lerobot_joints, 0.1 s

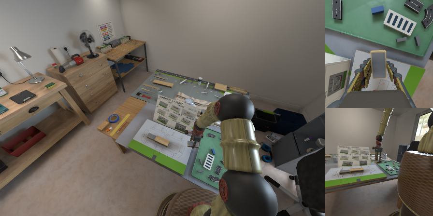R joints 1 22 39 97 -2 22 92, 528 -7 123, -1 -1 -100, -100 1 1, 45. Torso joints 269. Base. Camera 58 201 1052, 67 8 -73, 12 -99 0
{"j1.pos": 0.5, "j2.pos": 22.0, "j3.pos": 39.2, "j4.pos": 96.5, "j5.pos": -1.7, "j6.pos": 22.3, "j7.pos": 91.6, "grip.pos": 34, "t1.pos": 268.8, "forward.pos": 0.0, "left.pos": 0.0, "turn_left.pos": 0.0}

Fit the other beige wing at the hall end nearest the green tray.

{"j1.pos": -5.5, "j2.pos": 21.5, "j3.pos": 39.5, "j4.pos": 97.0, "j5.pos": -0.4, "j6.pos": 21.7, "j7.pos": 103.9, "grip.pos": 27, "t1.pos": 268.8, "forward.pos": 0.2, "left.pos": 0.2, "turn_left.pos": 0.0}
